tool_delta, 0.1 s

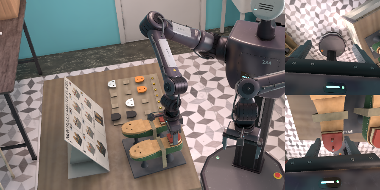R 30 1266 1109, 0 100 0, -27 0 96, 63. L 276 1133 905, 0 100 0, -90 0 43, 110. Base. Camera 2241, -5 67 74, 100 8 0

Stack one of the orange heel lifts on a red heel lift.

R500500497500500500500 L500500500500500500500 B500500500
